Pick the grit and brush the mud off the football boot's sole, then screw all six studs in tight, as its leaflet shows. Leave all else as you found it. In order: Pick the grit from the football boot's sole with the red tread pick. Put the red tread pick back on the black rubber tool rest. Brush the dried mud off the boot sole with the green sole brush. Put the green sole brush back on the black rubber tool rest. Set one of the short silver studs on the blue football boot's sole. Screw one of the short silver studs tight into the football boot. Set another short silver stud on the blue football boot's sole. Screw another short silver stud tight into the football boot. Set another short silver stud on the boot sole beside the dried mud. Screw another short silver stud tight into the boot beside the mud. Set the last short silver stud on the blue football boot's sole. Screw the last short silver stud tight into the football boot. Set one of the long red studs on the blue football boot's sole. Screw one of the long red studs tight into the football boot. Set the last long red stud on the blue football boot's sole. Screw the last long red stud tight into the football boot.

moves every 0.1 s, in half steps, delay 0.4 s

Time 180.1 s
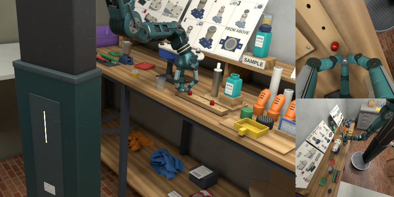C522 R550616569499600499407499536013t500485652i513507652m488507652e489545529

R500492500t500505498i494496497m506496497
R500480500t500504498i495496497m505497497
R500468500
R499444502500496500500i494496497
R496424505500490500500
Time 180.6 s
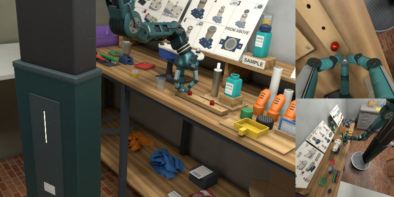C522 R550615569499600499407499536013t500485652i513507652m488507652e489545529

R492420509500478500500
R490428512500468500500
R487434516500464500500
R486436517500464500500
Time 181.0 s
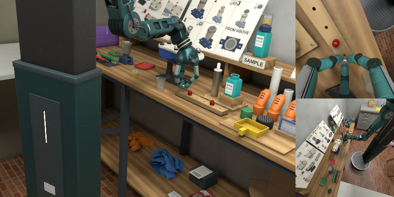C522 R550608569499600499407499536013t500484652i513508652m487507652e488545528

R487436516499464502500
R489436517500464500500i495496497m505497498
R491438518502464501500t500505498i495496497
R490442522502464501500i495495497
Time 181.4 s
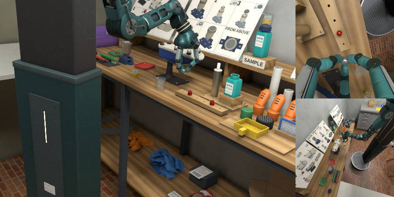C522 R548593571500600500401500516013t500484652i513508652m487507652e487546527

R495448532500464500500i495495498
R501458547500462500500i495495498
R511474570500464500500i495495497m505496497
R518490589500466500500i495495497
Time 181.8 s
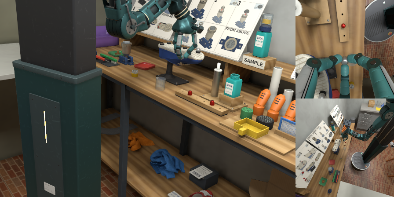C522 R545578576500600500401500487014t500485652i513508652m487507652e488545528

R525500600502466501500i495495497
R527502604502466501500i495495497m505496498
R527502601503468500500i495495497m505496498
R525502597503470500500i495495497m505496498
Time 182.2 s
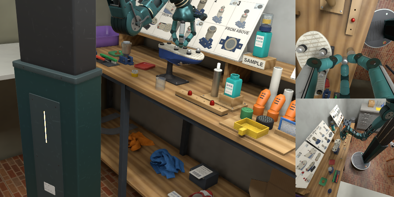C522 R545570585500600500407500464014t500485652i513508652m487507652e491543534

R518502573501478498500i495495497m505496497
R512502548501484498500i495495497m505496497
R507502523i495495497m505496497
R502500507503498500500i495495497m504496498
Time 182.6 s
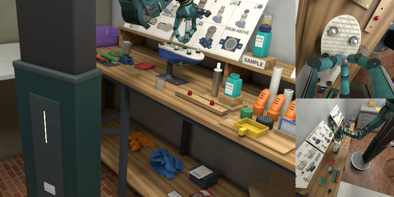C522 R551571608500600499420499440014t500485652i513508652m487507652e501533550

Ri495495497m504496498
Ri495495497m504496498
R500502500i495495497m505496497
R500512500i495495497m505496497
